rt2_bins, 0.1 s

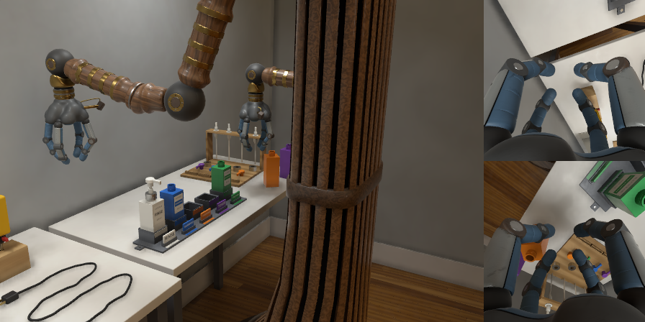R 329 -290 201, 0 1 -100, 100 -9 0, 50, tips 0 -35 179, 35 0 179, 0 35 179, -35 0 179. L 614 363 281, 0 -1 -100, -91 -43 0, 50, tips 0 35 178, 34 0 179, 0 -35 179, -35 0 179. Base. Camera -549 1271 698, 49 -82 -30, -86 -52 0

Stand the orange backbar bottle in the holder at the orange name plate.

0 125 109 126 128 127 128 190 128 128 128 128 128 128 128 128 128 128 128 128 128 128 128 128 128 128 189 128 128 128 128 128 128 128 128 128 128 128 128 128 128 128
